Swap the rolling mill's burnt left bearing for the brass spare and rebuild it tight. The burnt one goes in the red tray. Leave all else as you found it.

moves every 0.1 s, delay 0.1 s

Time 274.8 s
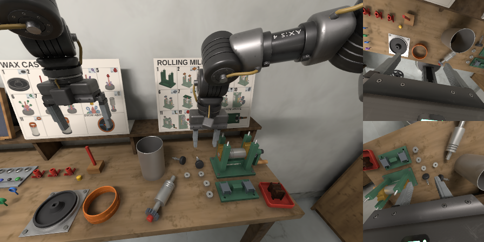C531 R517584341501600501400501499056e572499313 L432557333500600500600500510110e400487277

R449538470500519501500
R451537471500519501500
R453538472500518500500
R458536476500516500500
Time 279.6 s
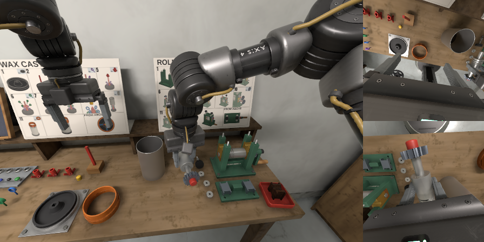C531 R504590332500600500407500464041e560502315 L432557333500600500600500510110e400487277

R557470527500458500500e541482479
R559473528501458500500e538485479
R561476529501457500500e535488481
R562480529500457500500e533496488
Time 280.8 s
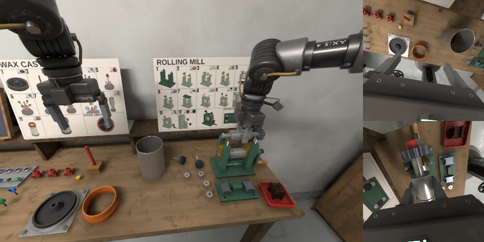C531 R558587357500600500510500400041e596503309 L432557333500600500600500510110e400487277

Re499501502
R499496499
hold
hold
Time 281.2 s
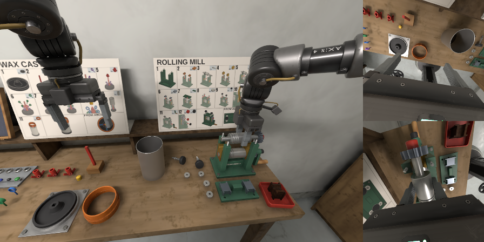C531 R558590358500600500510500400041e597505310 L432557333500600500600500510110e400487277

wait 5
R499495498
hold
hold
hold
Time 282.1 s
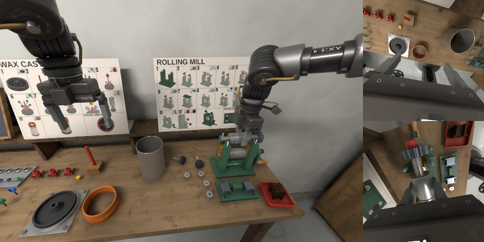C531 R558590357500600500510500400041e597505310 L432557333500600500600500510110e400487277

R500496499
R500497499
R500501499
R500505498
R500509498500499500500
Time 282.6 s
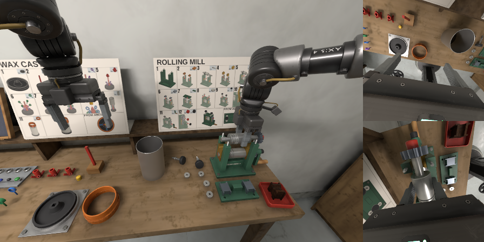C531 R558591357500600500510500400041e597505310 L432557333500600500600500510110e400487277

R500511499
R500512499e505513508
R499511499
R500508499
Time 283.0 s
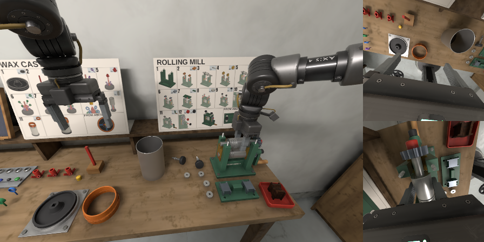C531 R558597357500600500511500401041e599509312 L432557333500600500600500510110e400487277

R499504499
R500500499
hold
hold
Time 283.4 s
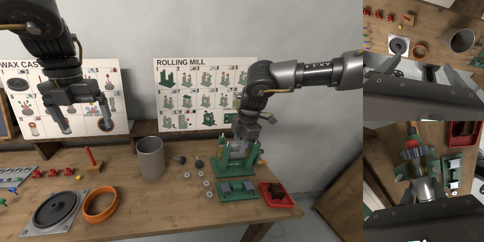C531 R558599357500600500511500401041e600512314 L432557333500600500600500510110e400487277

hold
R500500498500500500515
hold
hold
hold
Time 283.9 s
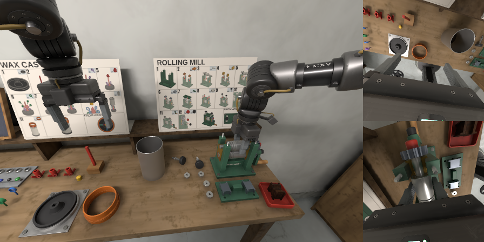C531 R558599357500600500511500401051e600512314 L432557333500600500600500510110e400487277

R500500500
R500496501
R500491501
R500481500
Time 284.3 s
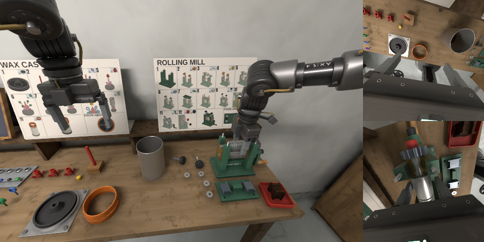C531 R558598357500600500511500401056e600512314 L432557333500600500600500510110e400487277

R499473498500500500496
R494464492
R488460484
R477462471
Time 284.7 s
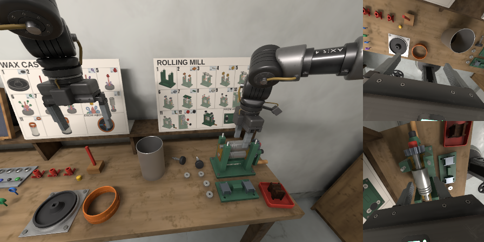C531 R556587356499600500511500401052e599507311 L432557333500600500600500510110e400487277

R469469460
R465481453500500499500
R465494454
R469514460e492499502
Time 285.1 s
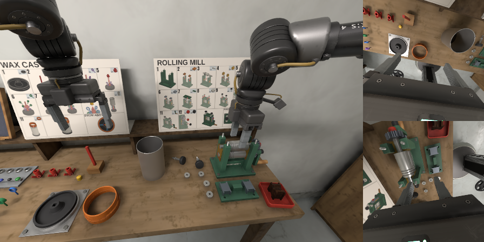C531 R545577341500600501511501401052e597499305 L432557333500600500600500510110e400487277

R475533468e492509512
R482551476e493521522
R487560484e492529529
R493561490e492533529
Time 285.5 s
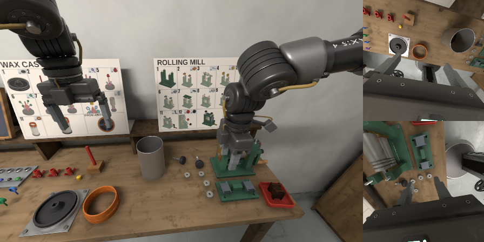C531 R536590329501600501511501401052e593501309 L432557333500600500600500510110e401487277

R496554495e492531526
R498540497e495524518
R499526499
R500512499
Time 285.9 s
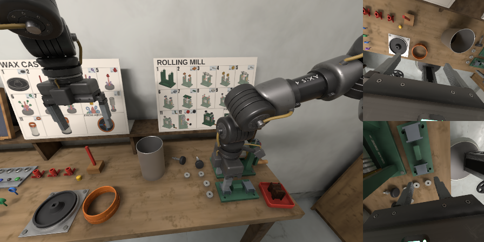C531 R534609327501600500510500401052e590512319 L432557333500600500600500510110e400487277

hold
hold
R500500500
hold
R500500500
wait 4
R500500501
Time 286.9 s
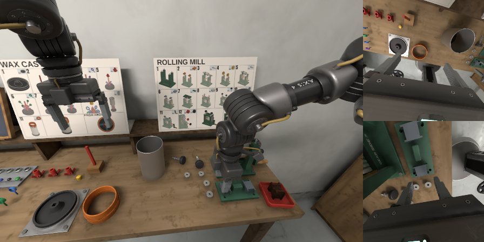C531 R534611327500600500511500401052e589515320 L432557333500600500600500510110e401487277

hold
hold
hold
R500503501
R500507501
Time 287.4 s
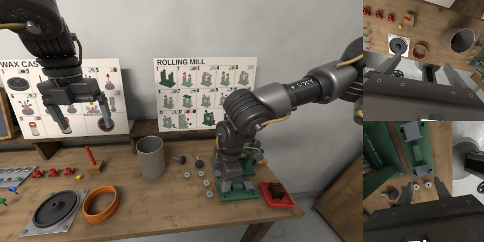C531 R534612327500600500511500401052e589515320 L432557333500600500600500510110e401487277

R500512501
R500516501
R500519501
R500520500
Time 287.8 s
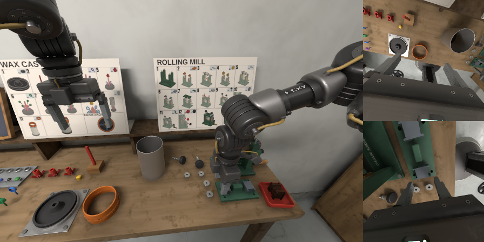C531 R534616327500600500511500401052e589518322 L432557333500600500600500510110e401487277

R501516500
R501509500
R500504500
hold
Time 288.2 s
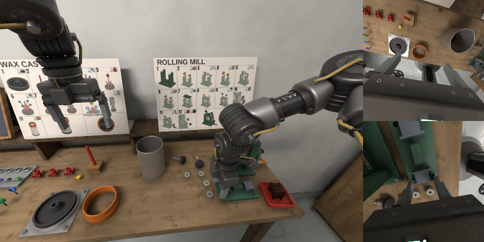C531 R534622328500600500511500401052e588522325 L432557333500600500600500510110e400487277

hold
R500499500500500500460
R500500500500500500460
R500500500500500500460
R500500500500500500460
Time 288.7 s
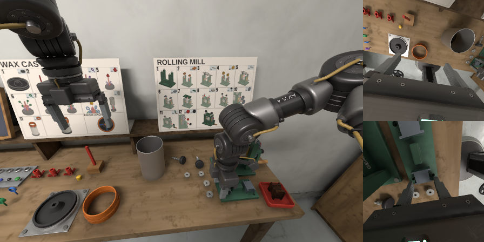C531 R534622327500600500511500401044e588523325 L432557333500600500600500510110e401487277

R500500500500500500490
R500500500500500500490
R500500500500500500490
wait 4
R501496500
R501492500
R500484500
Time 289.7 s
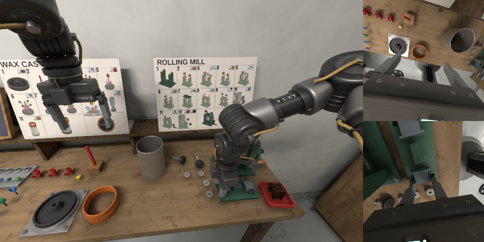C531 R535621327500600500511500401041e588522324 L432557333500600500600500510110e401487277

R500476500
R500462500e505472484
R500450501e507465478
R500441504e507462473
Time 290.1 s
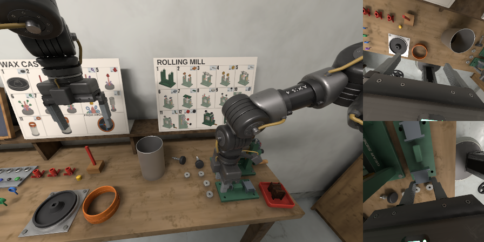C531 R535613328500600500510500401041e590516321 L432557333500600500600500510110e400487277

R500438506e506465472
R501438512e502467473
R501441517e497471477
R502453526e492479485
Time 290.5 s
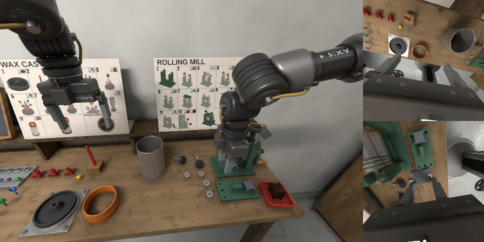C531 R535589330500600500511500401041e592502311 L432557333500600500600500510110e400487277

R502467533e486487493
R503484543e481496503
R504496548e479503510
R503508543e482508514
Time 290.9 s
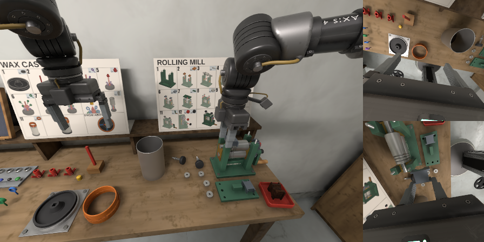C531 R536575342500600500511500401041e588497307 L432557333500600500600500510110e400487277

R502515531
R501520516
R501521505
R501514500
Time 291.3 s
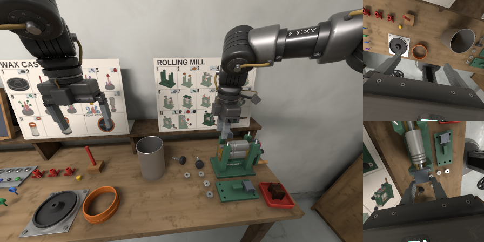C531 R536580355500600500511500401041e582501312 L432557333500600500600500510110e400487277

hold
hold
hold
hold
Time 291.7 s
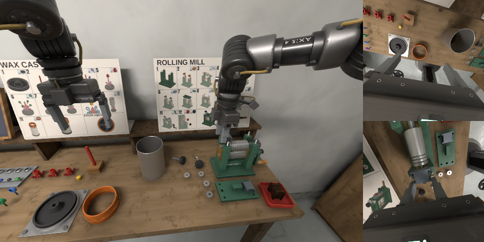C531 R537584355500600500511500401041e583503314 L432557333500600500600500510110e400487277

R500500500
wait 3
R500502500
R500505500
R500508500
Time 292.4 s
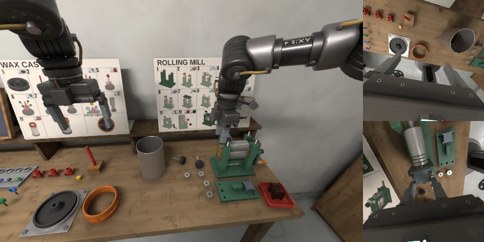C531 R537584355500600500511500401041e583503314 L432557333500600500600500510110e400487277

R500508500
R500507500
R500504500
hold
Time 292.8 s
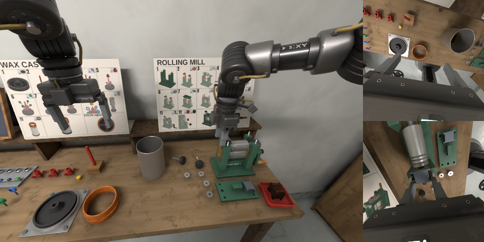C531 R537587355500600500511500401041e583504315 L432557333500600500600500510110e400487277

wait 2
R500505500
R500510500
R501513500
R501512500
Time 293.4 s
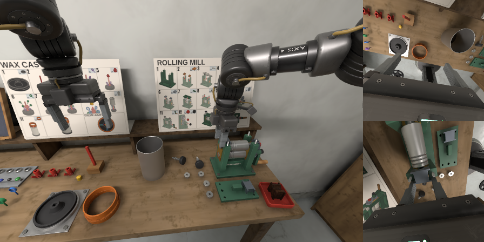C531 R537589356500600500511500401041e584506316 L432557333500600500600500510110e400487277

R501509500
R501506500
hold
hold
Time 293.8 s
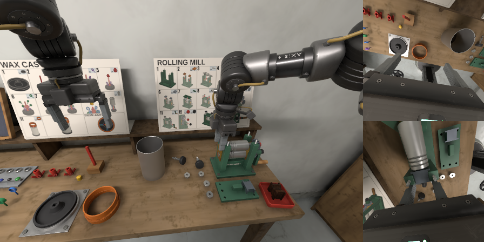C531 R537593356500600500510500401041e584508317 L432557333500600500600500510110e400487277

R501502500500500500511
hold
hold
R501501500
R501499500
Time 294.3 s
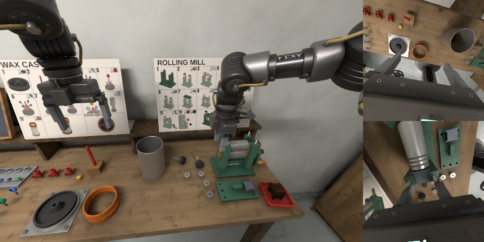C531 R537594356500600500510500401052e585508317 L432557333500600500600500510110e400487277

R501493500
R501484499
R501471499
R501461498
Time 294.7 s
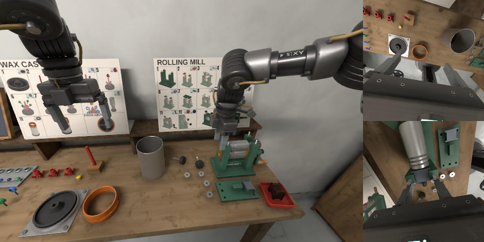C531 R537591355499600500510501400052e585507317 L432557333500600500600500510110e400487277

R505459493
R510468485
R521484473e525487479
R530500462
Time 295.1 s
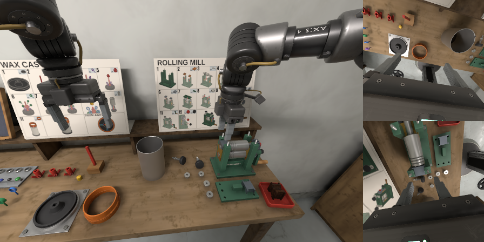C531 R539577352500600501510501401052e585500311 L432557333500600500600500510110e401487277

R535519456
R535532456
R528547464
R520556473e529528506
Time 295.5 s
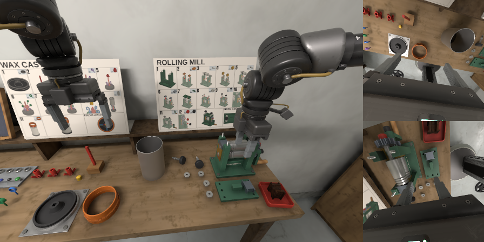C531 R552584336500600501510501401052e602501304 L432557333500600500600500510110e400487277

R512559483
R507554490
R503542495
R501527498
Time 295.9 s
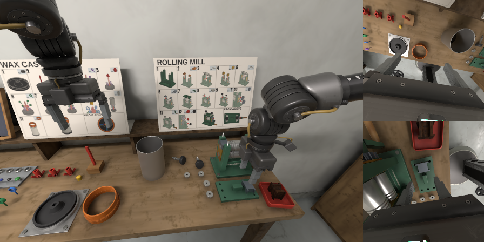C531 R557606329500600500510500401052e610513308 L432557333500600500600500510110e400487277

R500513499
hold
R500500500
hold
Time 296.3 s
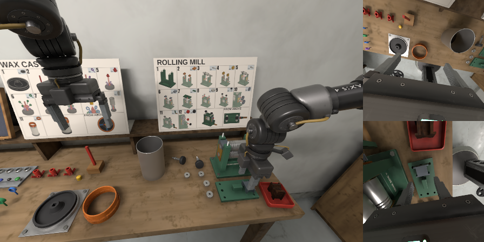C531 R557612329500600500510500401052e610517312 L432557333500600500600500510110e400487277

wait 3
R500502500
R500506500
R500512500
R500517500500501500500
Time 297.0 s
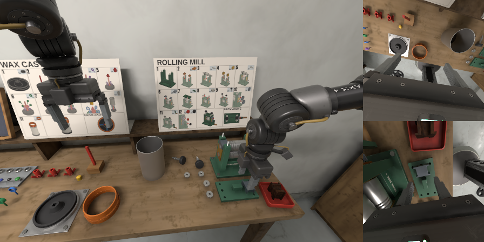C531 R557612329500600500510500401052e610518312 L432557333500600500600500510110e400487277

R500520500e497510508
R500520500
R500514500
R500509500
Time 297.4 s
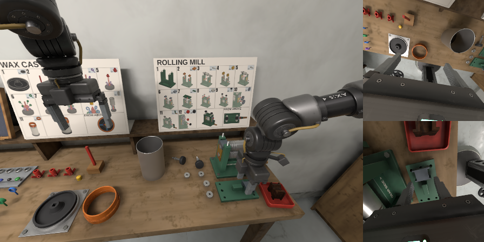C531 R557620329500600500509500400052e609522315 L432557333500600500600500510110e400487277

R500504500
hold
hold
R500500500500500500460
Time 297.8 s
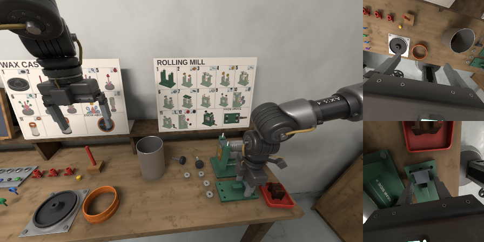C531 R557622329500600500509500400052e609524316 L432557333500600500600500510110e400487277

R500500500500500500460
R500500500500500500460
R500500500500500500460
hold
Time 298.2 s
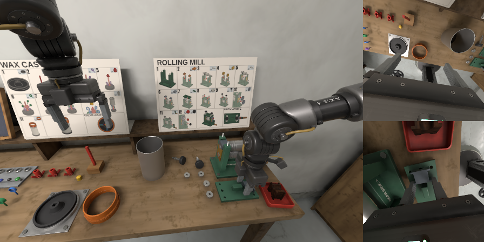C531 R557622329500600500509500400041e609524316 L432557333500600500600500510110e400487277

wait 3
R500494500
R501486500
R501471501
R500457501
R500444503e503466476
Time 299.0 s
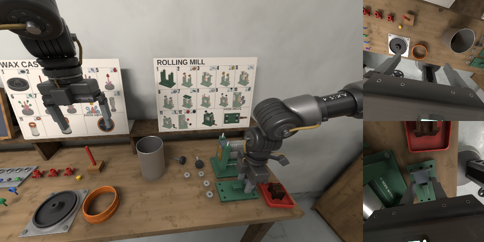C531 R557617329500600500509500400041e610521314 L432557333500600500600500510110e400487277

R501437506e501463473
R502435511e498465474
R504437517500499500500e494469478
R507447526e488474485
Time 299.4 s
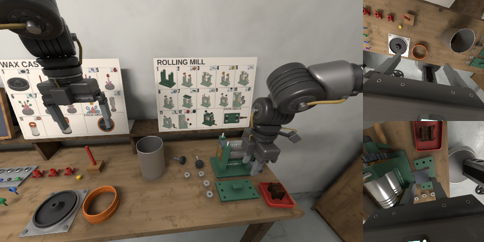C531 R557594332500600501510501400041e611508304 L432557333500600500600500510110e400487277

R509459535e479475490
R511474545e474482500
R512487551e473492510
R511502544
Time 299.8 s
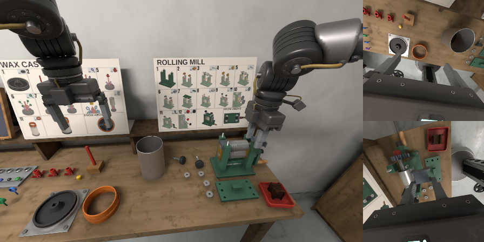C531 R561577345499600500510500401041e605498300 L432557333500600500600500510110e400487277

R508512532
R505518517
R502520506
R500514500e505511507
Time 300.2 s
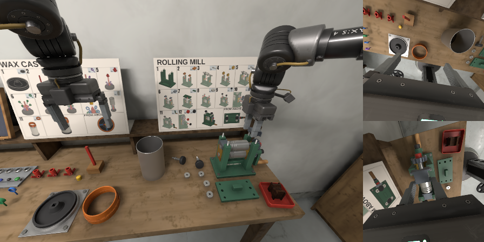C531 R564580358500600500510500401041e599501305 L432557333500600500600500510110e400487277

hold
R500501500
hold
hold
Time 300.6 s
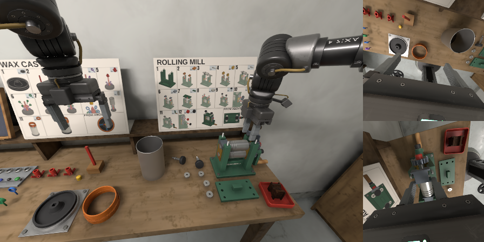C531 R564583358500600500510500401041e600503307 L432557333500600500600500510110e400487277

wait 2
R499502499
R499505499
R499508499
R500508500
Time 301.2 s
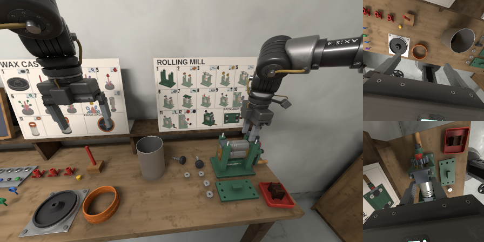C531 R564584358500600501510501401041e601504308 L432557333500600500600500510110e400487277

R500507500
R500505500
hold
hold
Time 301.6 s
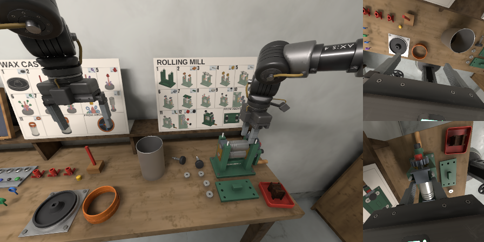C531 R564587358500600500510500401041e601505309 L432557333500600500600500510110e400487277

hold
R500504500
R500508500
R500512500
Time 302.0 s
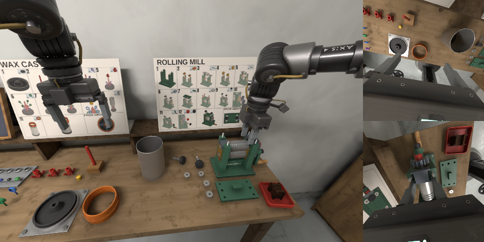C531 R564588358500600500510500401041e601506309 L432557333500600500600500510110e400487277

R500515500
R501518500499500500500
R501519501
hold
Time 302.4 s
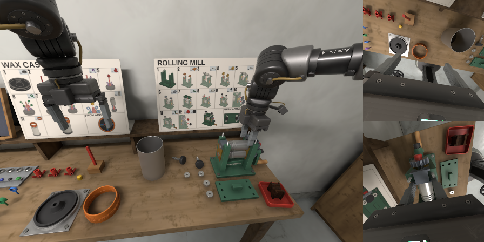C531 R564590359501600502510501401042e602507310 L432557333500600500600500510110e401487278

hold
hold
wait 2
R501506500
R500500500
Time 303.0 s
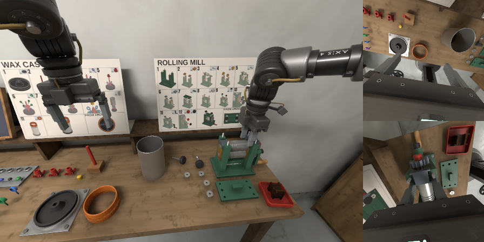C531 R564590359501600501510501401041e602507311 L432557333500600500600500510110e401487278

R499497500
R499495500
hold
R498496500
